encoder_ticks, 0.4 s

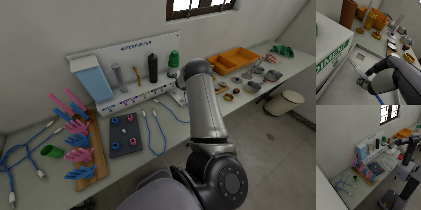R joints 115 26 -15 75 100 25 -31, 537 -504 36, 36 -5 -93, -15 -99 0, 1, tips 19 30 104, 13 50 105, 5 38 53, -8 36 47. Torso joints 808. Base. Head -29 53. Camera 116 -38 623, 53 -29 -80, -48 -87 0
3358,2341,1880,2903,3188,2336,1691,1,19,30,104,13,50,105,5,38,53,-8,36,47,808,0,0,2048,1718,2650

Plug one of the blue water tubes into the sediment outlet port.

3385,2375,1847,2972,2714,2233,2077,0,16,47,97,16,32,97,5,38,53,-8,35,47,809,0,0,2048,1717,2650
